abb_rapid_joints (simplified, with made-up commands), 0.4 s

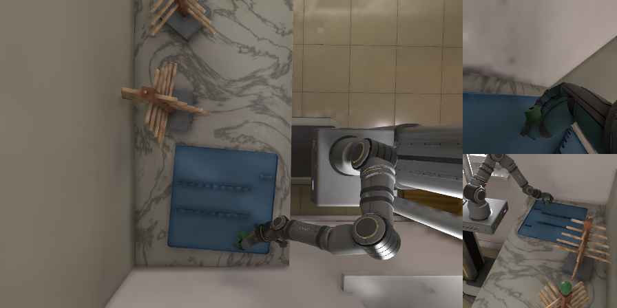R joints -70 44 -29 117 6 -28 20, 442 337 58, 27 16 -95, 81 50 32, 28, tips 15 9 105, 19 50 102, 4 50 99. Torso joints 570. Base. Camera 514 -35 1106, -3 3 -100, -100 -1 3
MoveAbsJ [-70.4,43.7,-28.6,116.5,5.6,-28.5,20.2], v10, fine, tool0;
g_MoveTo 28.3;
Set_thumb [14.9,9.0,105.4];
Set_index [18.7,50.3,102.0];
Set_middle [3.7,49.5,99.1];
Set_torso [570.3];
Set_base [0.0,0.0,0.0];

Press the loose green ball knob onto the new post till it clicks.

MoveAbsJ [-55.5,41.8,-17.6,118.0,-4.1,-36.1,36.7], v150, fine, tool0;
g_MoveTo 13.4;
Set_thumb [14.4,21.1,104.3];
Set_index [18.1,44.4,99.1];
Set_middle [4.2,44.5,95.9];
Set_base [0.0,-0.1,0.0];
